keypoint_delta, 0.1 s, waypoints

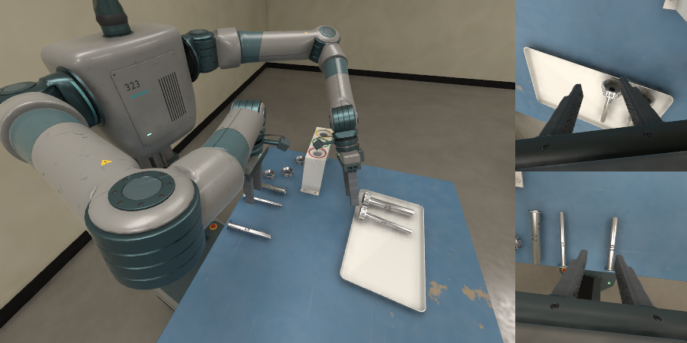R -33 515 467, 0 100 0, -39 0 -92, 47. L 288 590 506, 19 90 -39, 14 37 92, 63. Base. Camera 690, -3 68 74, 100 4 0

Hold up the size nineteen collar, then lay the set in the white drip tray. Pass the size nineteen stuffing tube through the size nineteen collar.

R492506501504501498501500499 L499488504469505487487493490 B500500500
